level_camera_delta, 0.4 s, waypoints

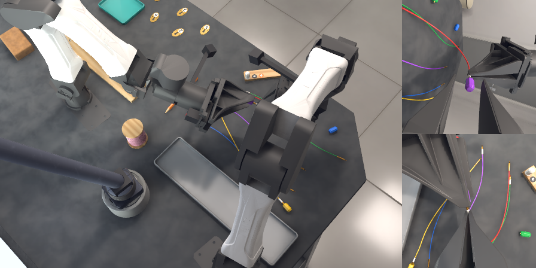R 43 954 552, -48 87 13, 29 2 96, 2. L 12 953 564, 90 34 -29, 30 -94 -17, 36. Camera 1073, -8 89 45, 100 9 0

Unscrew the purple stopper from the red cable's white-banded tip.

R499500500499500500498 L500499498537514488472
